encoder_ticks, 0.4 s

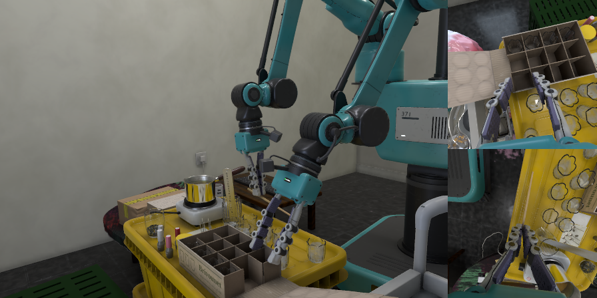R joints 14 67 163 6 92 85, 535 -277 96, -2 11 -99, 99 -15 -3, 3. L joints -20 83 149 0 59 9, 740 -75 68, 48 -17 -86, -21 -97 7, 47. Torso joints 14. Camera 1231 349 396, -66 -72 -19, -73 68 -5
2207,2810,3899,2115,3098,3012,3,1824,2992,3738,2046,2721,2147,47,14

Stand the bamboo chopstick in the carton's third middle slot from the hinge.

2197,2799,3892,2100,3093,3010,0,1824,2992,3739,2047,2721,2146,46,14
